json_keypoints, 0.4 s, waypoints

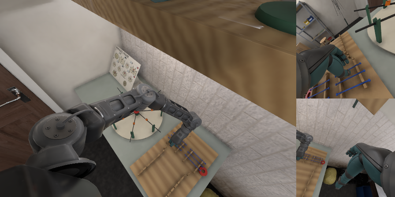R 362 -49 1300, 0 0 -100, 100 0 0, 96, tips 15 -12 123, 21 106 124, 4 106 125, -13 107 122. L 462 259 831, 0 0 -100, 94 33 0, 22, tips 15 -28 125, 24 -65 126, 7 -65 126, -10 -40 66. Base. Camera 190 70 1642, 25 58 -78, 92 -40 0
{"right": {"points": [361.8, -49.1, 1420.2, 303.7, -49.0, 1300.2, 419.7, -49.0, 1300.1], "thumb": [15.0, -12.1, 123.1], "index": [21.1, 105.7, 124.2], "middle": [4.0, 106.3, 125.3], "ring": [-12.5, 106.7, 121.6]}, "left": {"points": [462.3, 258.7, 951.0, 481.9, 265.5, 830.9, 442.5, 251.7, 831.0], "thumb": [14.9, -28.5, 124.6], "index": [23.6, -65.3, 125.7], "middle": [6.8, -65.2, 125.6], "ring": [-9.8, -40.1, 65.7]}, "base": [0.0, 0.0, 0.000]}

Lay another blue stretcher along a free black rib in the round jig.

{"right": {"points": [362.0, -49.1, 1420.5, 303.9, -49.1, 1300.5, 419.9, -49.1, 1300.5]}, "left": {"points": [462.4, 259.4, 935.3, 476.3, 263.2, 815.4, 450.5, 254.4, 815.2], "thumb": [14.9, -36.4, 124.7], "index": [23.7, -56.8, 125.8], "middle": [6.3, -56.6, 125.7], "ring": [-9.8, -40.1, 65.3]}}
